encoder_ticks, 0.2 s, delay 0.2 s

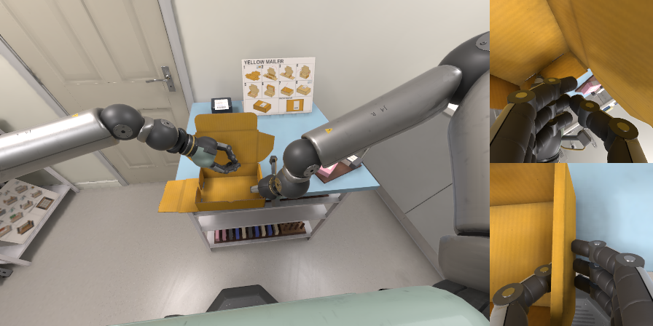R joints 117 29 -127 137 -55 -30 -81, 467 -108 34, 49 14 -86, 4 -99 -13, 5, tips 0 -15 144, 23 8 145, 0 8 145, -23 8 145. L joints 90 47 -88 117 -44 7 -51, 517 -5 138, 16 -72 -67, 77 -33 54, 0, tips 0 7 145, 23 -3 146, 0 -8 148, -23 -4 146. Torso joints 681. Base. Head -6 47. Camera 134 -8 547, 68 -7 -73, -10 -99 0
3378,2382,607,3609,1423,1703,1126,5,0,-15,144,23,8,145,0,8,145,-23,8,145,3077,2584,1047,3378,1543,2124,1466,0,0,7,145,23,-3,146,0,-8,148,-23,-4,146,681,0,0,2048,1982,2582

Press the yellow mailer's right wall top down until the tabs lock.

3377,2385,606,3609,1425,1701,1123,0,0,-5,140,23,5,143,0,5,143,-23,5,143,3106,2501,1034,3385,1514,2018,1430,0,0,4,143,23,-2,146,0,-4,147,-23,-4,146,681,0,0,2048,1982,2582
